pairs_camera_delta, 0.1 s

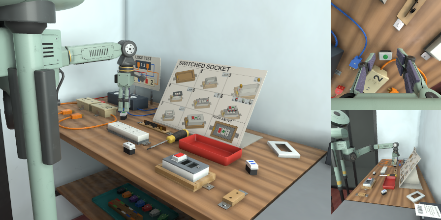R -173 -19 1247, -5 96 26, -14 25 -96, 54. Base. Camera 384, 4 -96 -27

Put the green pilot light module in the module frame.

position x=+0 y=+16 z=+5 | base forward=+0 left=+0 turn_left=+0.0
